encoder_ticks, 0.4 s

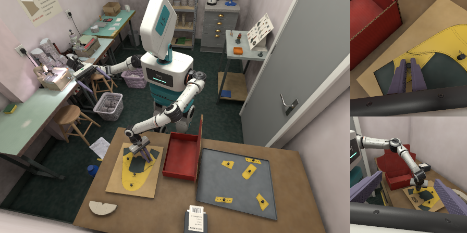R joints 28 60 15 99 -44 94 -39, 392 -278 428, 14 96 -23, 98 -16 -10, 128. L joints 89 0 -121 64 -98 85 139, 549 128 38, 16 50 -85, 95 -31 0, 11. Torso joints 384. Base. Camera 843 507 1078, -54 -31 -79, -48 88 -2
2364,2725,2217,3173,1544,3112,1608,128,3066,2047,670,2775,931,3015,3630,11,384,0,0,2048

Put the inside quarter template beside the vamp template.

2364,2725,2217,3173,1544,3112,1608,128,3060,2045,668,2766,929,3011,3626,0,384,0,0,2048
